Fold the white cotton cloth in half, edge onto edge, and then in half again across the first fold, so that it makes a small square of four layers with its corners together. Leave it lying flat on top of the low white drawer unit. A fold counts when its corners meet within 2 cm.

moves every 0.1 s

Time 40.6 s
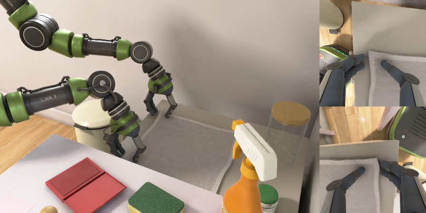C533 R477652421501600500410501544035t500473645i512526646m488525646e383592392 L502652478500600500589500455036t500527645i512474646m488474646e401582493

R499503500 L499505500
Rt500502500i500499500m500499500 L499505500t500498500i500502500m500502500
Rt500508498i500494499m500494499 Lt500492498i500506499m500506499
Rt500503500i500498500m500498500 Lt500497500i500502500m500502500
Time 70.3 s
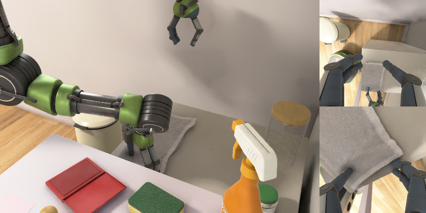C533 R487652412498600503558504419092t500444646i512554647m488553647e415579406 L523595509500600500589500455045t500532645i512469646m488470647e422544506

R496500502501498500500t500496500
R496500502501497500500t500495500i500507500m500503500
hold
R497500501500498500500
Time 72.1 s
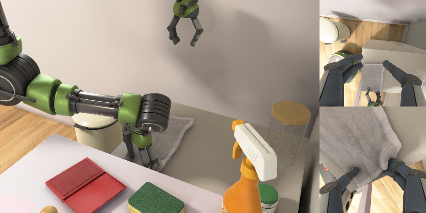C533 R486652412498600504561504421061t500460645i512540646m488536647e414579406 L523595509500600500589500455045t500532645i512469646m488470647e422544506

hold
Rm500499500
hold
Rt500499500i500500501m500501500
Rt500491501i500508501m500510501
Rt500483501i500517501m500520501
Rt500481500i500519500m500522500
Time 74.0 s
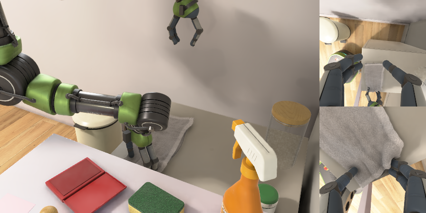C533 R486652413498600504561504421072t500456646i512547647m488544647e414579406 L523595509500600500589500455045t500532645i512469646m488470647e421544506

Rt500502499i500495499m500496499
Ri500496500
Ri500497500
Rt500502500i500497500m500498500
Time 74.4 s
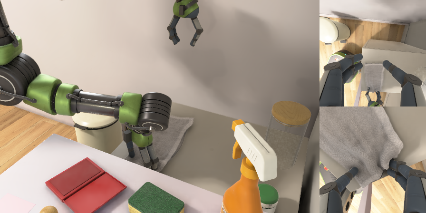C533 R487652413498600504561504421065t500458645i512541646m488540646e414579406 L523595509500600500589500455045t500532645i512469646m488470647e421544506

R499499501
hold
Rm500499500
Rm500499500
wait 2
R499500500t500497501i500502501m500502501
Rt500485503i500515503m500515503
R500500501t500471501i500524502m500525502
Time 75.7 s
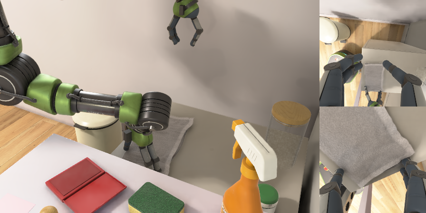C533 R487652413498600503561504421126t500421644i512577646m488573647e414579406 L523595509500600500589500455045t500532645i512469646m488470647e421544506

Rt500499500i500510496m500502499
Rt500504502
Rt500505502i500497501
Rt500504501i500492503
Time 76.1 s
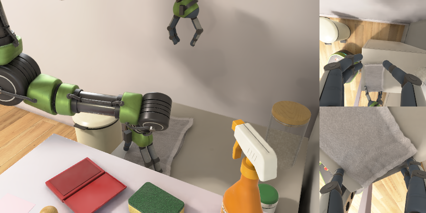C533 R487652413498600504561504421126t500424645i512581644m488574647e414579406 L523595509500600500589500455045t500532645i512469646m488470647e421544506

R499499501i500492503
hold
Ri500496501
R500500501i500496501
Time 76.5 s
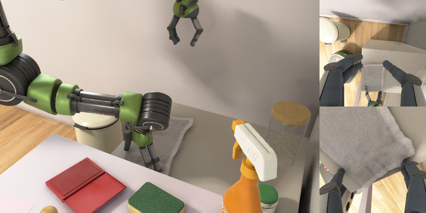C533 R487652413498600504561504421126t500425645i512575646m488574647e414579406 L523595509500600500589500455045t500532645i512469646m488470647e421544506

R500500501i500497501
Ri500498501
hold
R499500501
Ri500498501
R499500501
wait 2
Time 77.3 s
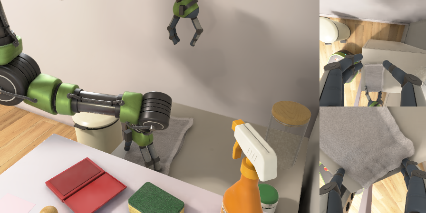C533 R487652414498600503561504421126t500425645i512574646m488574647e414579406 L523595509500600500589500455045t500532645i512469646m488470647e421544506

R499496501501500501500
R499492500501501502500
R500487500501505502500i500498502
R500483500500509501500i500499501
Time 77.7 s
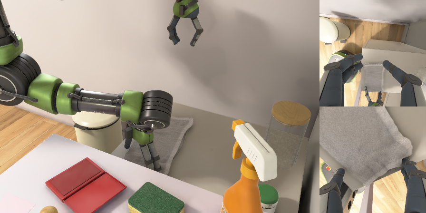C533 R487650414497600504559505419126t500425645i512573647m488574647e415579406 L523595509500600500589500455045t500532645i512469646m488470647e421544506

R499482500500513500500i500501500
R499483500500514500500i500501499
R499487500500513500500
R499491500500509500500
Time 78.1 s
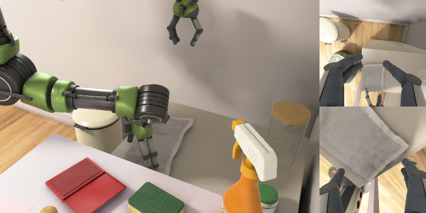C533 R487645414497600505547505412126t500425645i512574647m488574647e412579406 L523595509500600500589500455045t500532645i512469646m488470647e421544506

R499494500500506500500
hold
hold
hold
hold
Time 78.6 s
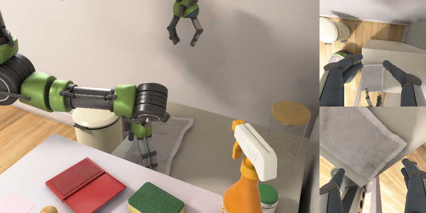C533 R487644414497600505543506410126t500425645i512574647m488574647e411579406 L523595509500600500589500455045t500532645i512469646m488470647e421544506

R501499501499501499500t500509500i500492500m500492500 L496502497t500492500i500508500m500508500
R504499503498504498500t500513500i500488500m500488500 L494505492500501499500t500488500i500512500m500512500
R509499505497508498500t500512500i500489500m500489500 L488512483499502497500t500488500i500512500m500512500
R513499507496511498500t500511500i500490500m500489500 L484517475498503496500t500497499i500502499m500503499
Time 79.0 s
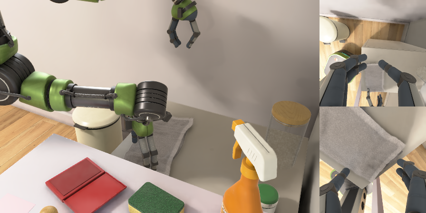C533 R488644414498600503540503408109t500437646i512563647m488563647e411579406 L522597507501600500589499455025t500522645i512479646m488479647e420546505

R516498509495514498500t500512500i500489500m500489500 L480522468497504495500t500487495i500510497m500511497
R518498510495515498500t500512500i500489500m500489500 L478524465497505494500t500498500i500501500m500502500
R519498510495516498500t500511500i500490500m500489500 L477526464496505494500t500487496i500510498m500510497
R520498510495517498500t500511500i500489500m500489500 L477526463496505494500t500503503i500499502m500499502
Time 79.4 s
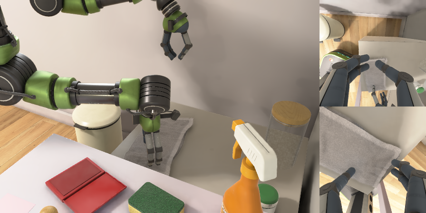C533 R495644417500600497523497403080t500452646i512549647m488548647e412579406 L515605495507600496586491450008t500512643i512486645m488487645e411556501

R520498510494517498500t500510500i500489500m500489500 L477526463496505494500t500495499i500504499m500505499
R520498510494517499500t500505500i500491500m500496500 L477526463496505494500t500506503i500498502m500496502
R520497510494517499500t500504500i500496500m500495500 L477526463496506494500
R520497510494517499500t500503500m500498500 L477527463496506494500i500498501
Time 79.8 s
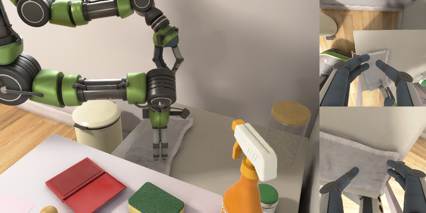C533 R501643420500600491507491401064t500459646i512540647m488541647e416579406 L509612485513599492583485446013t500515645i512485646m488486646e401563498

R519498510494516499500t500511498i500493499m500491499 L477527463496505494500
R519499510495516499500t500503499i500497499m500498499 L477527463496505495500
R519499510495516500500t500498500i500499500 L478527463496505495500
R519499510495516500500i500502500m500502500 L479527463496505495500
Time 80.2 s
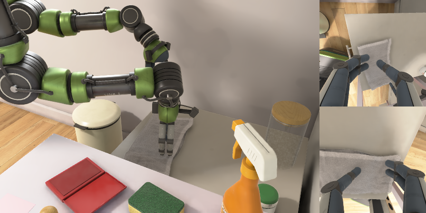C533 R508643423498599484487484402057t500463645i512537647m488537646e420579407 L502622472518597486578477442016t500517646i512484646m488484647e392568495

R519499509495515500500 L480528463496505495500
R517500509495514501500 L480528463496504495500
R516501508495513501500 L482529463496504495500
R514502507496512501500 L484529463497504496500
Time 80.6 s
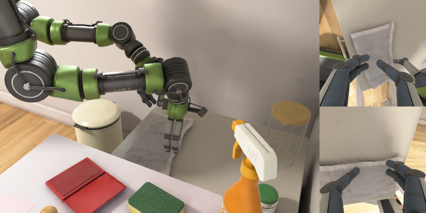C533 R513643425494598480474479406060t500461645i512538646m488538646e426578408 L497630461522596482574471439016t500517646i512484646m488484647e386571492

R512505506496510500500 L488531463497503497500
R508507505498507500500 L492531463498502497500
R505508503498504500500 L496530466
R501509502 L499527469
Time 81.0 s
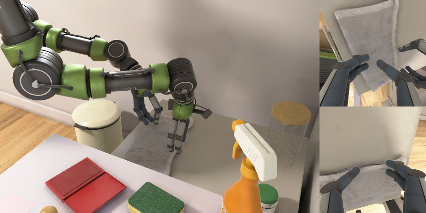C533 R516646427491597477466476409060t500461645i512538646m488538646e430577409 L494641449525595479572468438016t500517646i512484646m488484647e386571489

R500507501 L500521477
R499506501 L500515484
R498504501 L500510491
R497503501 L499508496
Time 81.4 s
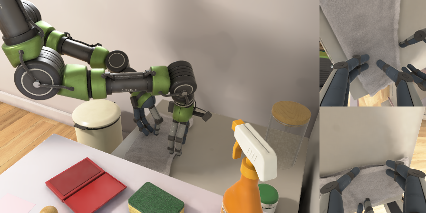C533 R516648427491597477466476409060t500461645i512538646m488538646e430577410 L495646443525595479572467438016t500517646i512484646m488484647e389569486

R496503501 L499506498
R496504501 L499506499
R496505501 L499505500
R497505500 L499505500
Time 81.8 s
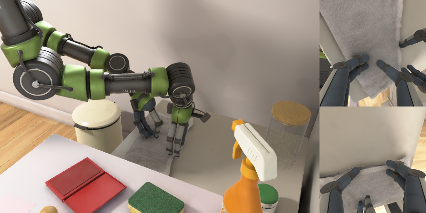C533 R515649428491597477466476409060t500461645i512538646m488538646e430577410 L495649443525595479572467438016t500517646i512484646m488484647e391569486

R498504500
R498503500 L499502501
hold
hold
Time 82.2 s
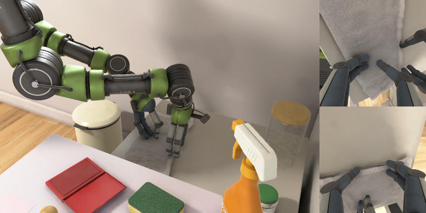C533 R515650428492597478466476409059t500462645i512538646m488538646e430577409 L495649443525595479572467438016t500517646i512484646m488484647e391568486

hold
L498500500500501500500
L497500501
Rt500498500 L495500502
Rt500498501 L493500502
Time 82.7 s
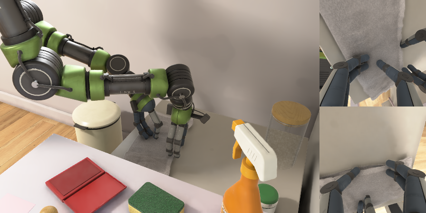C533 R515650428492597478465476409059t500462645i512538646m488538646e430577409 L494650443525595479571467438016t500517646i512484646m488484647e391568486

L491500503
L490500503
L492499503
L494499502
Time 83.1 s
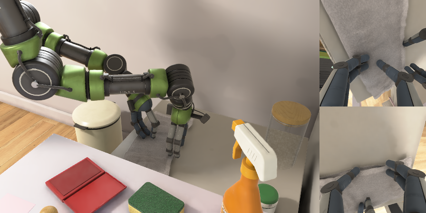C533 R515650428492597478465476409059t500461646i512538646m488538646e430577409 L492650444525595479571467438016t500517646i512484646m488484647e388570487

Rt500498500 L496499501
hold
Rt500497500
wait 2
R499498500
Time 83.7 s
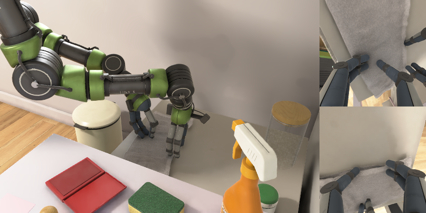C533 R515650428492597478465476409060t500461645i512538646m488538646e430577409 L491650444525595479571467438016t500517646i512484646m488484647e387570487

R499494500499501501500
R500493500
R501492500
R501494499t500500501
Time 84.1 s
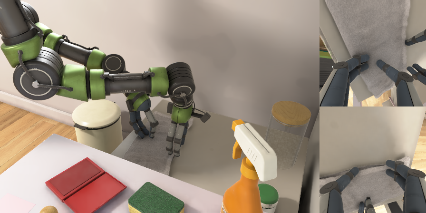C533 R515649427491597477465475410062t500459646i512538646m488538646e430577410 L491650444524595479571467438016t500517646i512484646m488484647e387571487

Rt500501500
Rt500502499
Rt500502499
Rt500501500
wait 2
R501499498500500499500 L499496500
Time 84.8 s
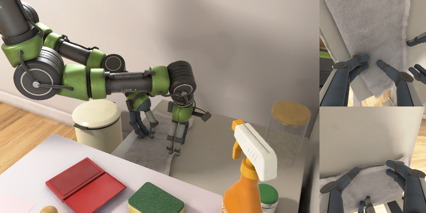C533 R516648427491597477465475410060t500461646i512538646m488538646e430577410 L491650444524595479571467438016t500517646i512484646m488484647e387570487

R502499496 L500493499
R503500493501500499500 L501491497
R503501492 L503490495
R501503492 L506493494
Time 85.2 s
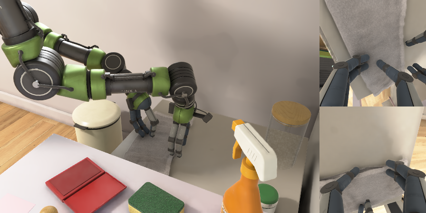C533 R517648425491597478465476410060t500461646i512538646m488538646e431577409 L492648444525595479571467438016t500517646i512484646m488484647e387571487

R499504494 L508497493
R497503497 L507503495
R496502499 L505508497
R496500500 L502509499
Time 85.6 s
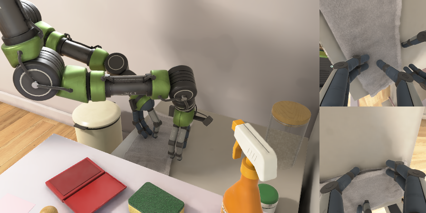C533 R516649424491597478465476410060t500461646i512538646m488538646e430577409 L494648442524595479571468438016t500517646i512484646m488484647e390569486

R496499501 L501508499
R495499501
R494499502 L499502500500500500500
R493500502
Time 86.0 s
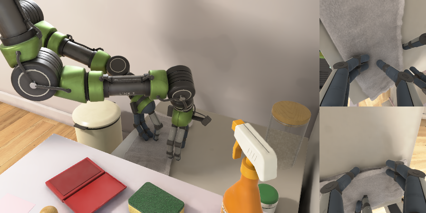C533 R516649424491597478465476410060t500461646i512538646m488538646e429577409 L494650442524595479571467438016t500517646i512484646m488484647e392568485

R493500502
R494500502
R495501502
hold
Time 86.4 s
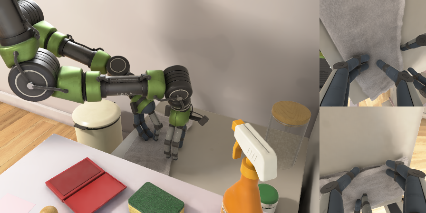C533 R514650425492597478465476409060t500461646i512538646m488538646e428578409 L494650442524595479571468438016t500517646i512484646m488484647e392568485

R497502501
Li500499501
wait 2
R499500500
L499499500
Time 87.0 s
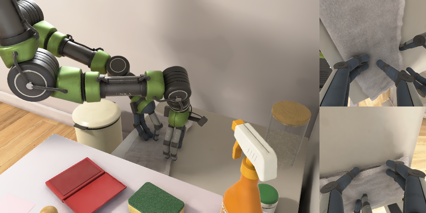C533 R513650425492597478465476409060t500461646i512538646m488538646e427578409 L494650442524595479571468438016t500517646i512484647m488484647e392568485

L498499500
L497499500
L495499501
L494500502
L493500502
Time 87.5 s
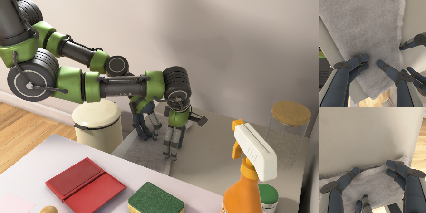C533 R513650425492597478465476409060t500461646i512538646m488538646e427578409 L493650442524595478571468438016t500517646i512484647m488484647e391568486

L492500503
L493499502i500498500
Rt500499500 L494499502
L496499501
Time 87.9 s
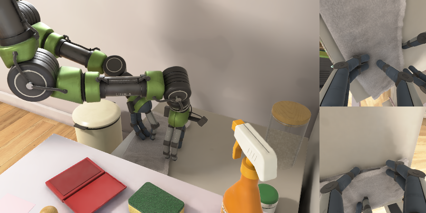C533 R513650425492597478465476409060t500461646i512538646m488538646e427578409 L492650443524595479571468438016t500517646i512484647m488484646e388570486

hold
Lm500499500
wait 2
L498499501m500498501
L497499501
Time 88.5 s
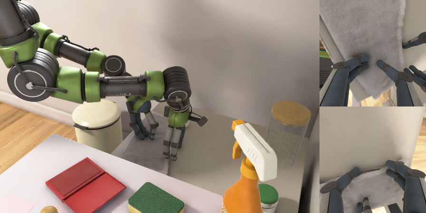C533 R513650425492597478465476409060t500461645i512538646m488538646e427578409 L491650443524595478571468438016t500517646i512484646m488484646e388570486

L495499502
L494499502
L493500502
L493500502m500499500
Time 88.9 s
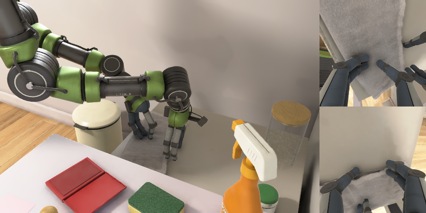C533 R513650425492597478465476409060t500461645i512538646m488538646e427578409 L490650443524595479571468438016t500517646i512484646m488484647e386571487

L494500502
L495499502
hold
hold
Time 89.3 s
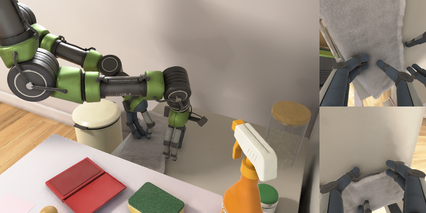C533 R513650425492597478465476409060t500461645i512538646m488538646e427578409 L488650444524595478571468438016t500517646i512484646m488484647e384572487

Li500499501
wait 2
R500497500499500500500 L500500500
R501494501 L500500501500499499500
R503490502 L502500502i500499500
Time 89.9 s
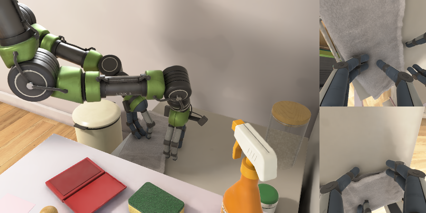C533 R513650425491597477465476410060t500460646i512538646m488538646e427578409 L488650444525595479571467438016t500517646i512484647m488484647e384572488

R504487503 L503500503i500500499
R506487506 L505500504500500500500
R507488508 L507500505m500500501
R508491511 L508500505i500499501
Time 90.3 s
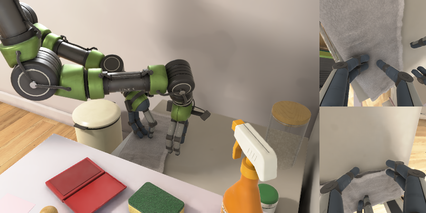C533 R515646427491597477465476410060t500460646i512538646m488538646e429578409 L490650445525595479571467438016t500517646i512484646m488484647e386571488

R507494513 L510500506
R506496514 L510500505m500499500
R507497514 L511499505
R507498514 L510500505
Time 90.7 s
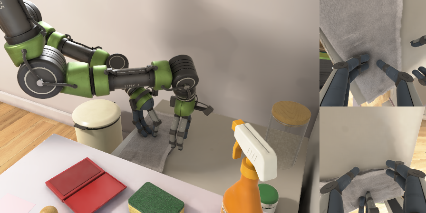C533 R518645431491597477465475410060t500460646i512538646m488538646e432577410 L494650447525595479571468438016t500517646i512484647m488484647e389569487

R507498513 L510499505
R505499511 L508499504
R504498508 L506499503
hold
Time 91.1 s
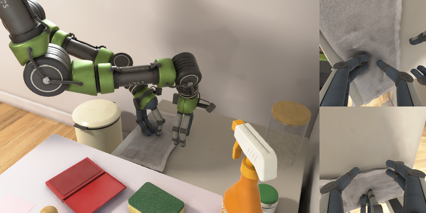C533 R520645434491597477465476410060t500460646i512538646m488538646e435576412 L496650448524595479571468438016t500517646i512484647m488484647e393568487

hold
R499499501
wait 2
R497499496501500500500t500505500i500495500m500495500
R494499490503500499500
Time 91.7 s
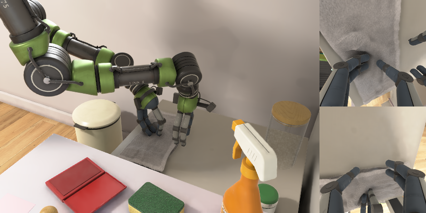C533 R520645434491597478465476410056t500462646i512536646m488536646e435576412 L497650448525595479571467438016t500517646i512484647m488484647e393567487

R489499479506500498500t500505500i500495500 L498500501m500499500
R485499470508500497500t500505500i500495500m500495500 L497500501
R481499462510500496500t500505499i500497500m500497500 L496499501
R478499459511501496500t500514496i500489498m500489498 L496499501
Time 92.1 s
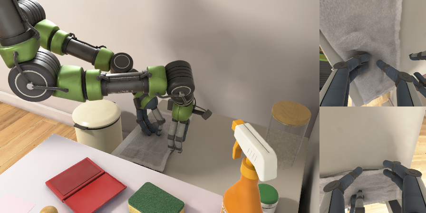C533 R515645425494599486464485408045t500469645i512531646m488531646e428578408 L496650448525595479571467438016t500517646i512484647m488484646e393568487

R473500460511501495500t500504500i500497500m500498500 L496499501
R468500464511501495500t500498501i500501500 L496499502
R462501473510501496500i500504501m500504501 L496499502
R457502482508501497500 L496499503
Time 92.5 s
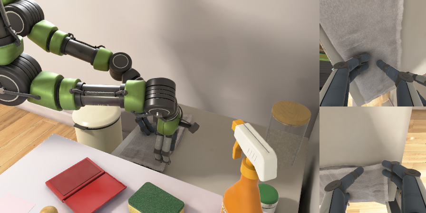C533 R506645415499600498463498407042t500470645i512529646m488529646e416579406 L495650449525595479571467438016t500517646i512484647m488484646e392568488

R455503491506501498500
R455503498504501498500 L497500503
R459502503 Li500498500
R465502504502500499500 L498500502
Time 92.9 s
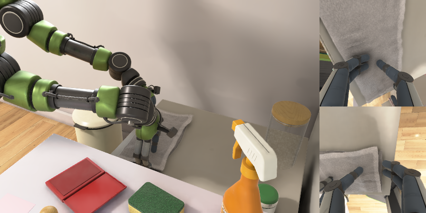C533 R494646414501600503462503408043t500469645i512530647m488530646e402579408 L495650449525595479571467438016t500517646i512484647m488484646e391569488

R474501504 L498499502
R482501502
R489501501501500500500 Lm500498501
hold
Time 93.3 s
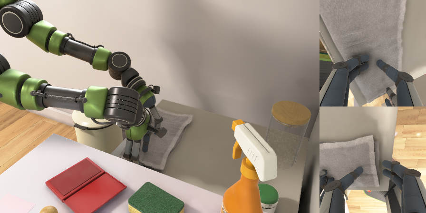C533 R487647415502600504462505408043t500469645i512530647m488530646e395578409 L495650450525595479571467438016t500517646i512484646m488484647e390569488

hold
hold
hold
R504499499500504500500 L499497500i500499501
R510498497500508500500 L499494500500501500500
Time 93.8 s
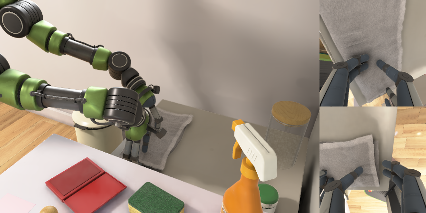C533 R487647415502600505461505408043t500469645i512530647m488530646e395578409 L495650450525595479571467438016t500517646i512484646m488483647e390569488

R518497494499513500500 L499490500m500500501
R524497491499516500500 L499486499m500501500
R529497490499517500500 L496485493i500501500
R530497490500517500500 L492485486m500501499
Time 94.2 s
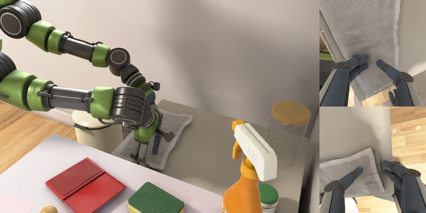C533 R495646412502600504446504416043t500469645i512530647m488530646e399578408 L494646449524595479571468437017t500517646i512483647m488484647e389570489

R526498492500513499500 L487489476i500501499
R520499495500508499500 L483492468
R513501498 L481496462
R510501500 L479499460
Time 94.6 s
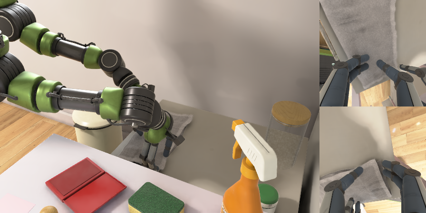C533 R501646410503600504438504421043t500469645i512530647m488530646e404579408 L489644439524595479571468437016t500517646i512484646m488484647e385571487

R507503501500501500500 L480502461
R506505501 L482504463
R504508501 L487508472
R502509502 L492510482
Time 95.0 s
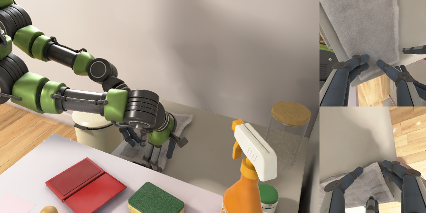C533 R504648410502600504438504422043t500469645i512530647m488530646e407579407 L484646428524595479571468437016t500517646i512484646m488484647e382572483

R501509502 L497510491
R500507502 L499509496
R500507501 L500507499
R499506501 L499507500
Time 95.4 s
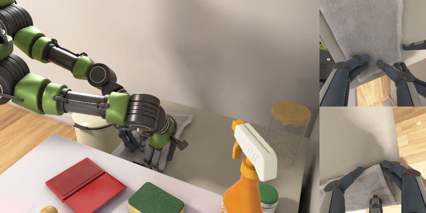C533 R504651411502600504438504422043t500469645i512530647m488530646e407579407 L484649427524595479571468437016t500517646i512484646m488484647e384571482

R499505500 L499505500
R499504500 L499504501
L498502501
hold
